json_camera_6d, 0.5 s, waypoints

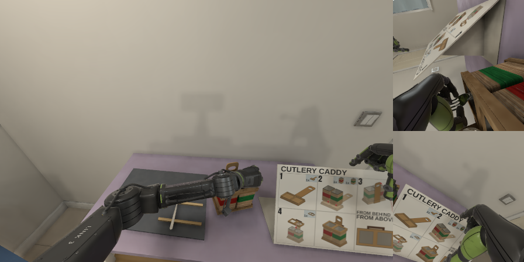R 481 127 377, 0 86 51, 20 -50 84, 68, tips 15 -10 124, 15 102 125, 6 43 74, -10 41 66, -21 40 59. L 228 190 604, 22 -4 98, -97 -8 21, 9, tips 17 -29 107, 18 -64 108, 6 -43 69, -10 -41 61, -21 -40 56. Camera 631, 0 -86 -51
{"right": {"position": [0.481, 0.127, 0.377], "rotation": [-0.979, -0.101, 0.175, 0.202, -0.500, 0.842], "gripper": 0.068, "thumb": [0.015, -0.010, 0.124], "index": [0.015, 0.102, 0.125], "middle": [0.006, 0.043, 0.074], "ring": [-0.010, 0.041, 0.066], "little": [-0.021, 0.040, 0.059]}, "left": {"position": [0.228, 0.190, 0.604], "rotation": [-0.072, 0.996, 0.053, -0.973, -0.082, 0.214], "gripper": 0.009, "thumb": [0.017, -0.029, 0.107], "index": [0.018, -0.064, 0.108], "middle": [0.006, -0.043, 0.069], "ring": [-0.010, -0.041, 0.061], "little": [-0.021, -0.040, 0.056]}}

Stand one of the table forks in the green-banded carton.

{"right": {"position": [0.481, 0.126, 0.377], "rotation": [-0.980, -0.101, 0.174, 0.201, -0.500, 0.842], "gripper": 0.068, "thumb": [0.016, -0.010, 0.124], "index": [0.015, 0.103, 0.125], "middle": [0.006, 0.043, 0.074], "ring": [-0.010, 0.041, 0.066], "little": [-0.021, 0.040, 0.059]}, "left": {"position": [0.228, 0.190, 0.604], "rotation": [-0.071, 0.996, 0.055, -0.973, -0.082, 0.215], "gripper": 0.011, "thumb": [0.017, -0.027, 0.107], "index": [0.017, -0.066, 0.108], "middle": [0.006, -0.043, 0.070], "ring": [-0.010, -0.041, 0.061], "little": [-0.021, -0.039, 0.056]}}
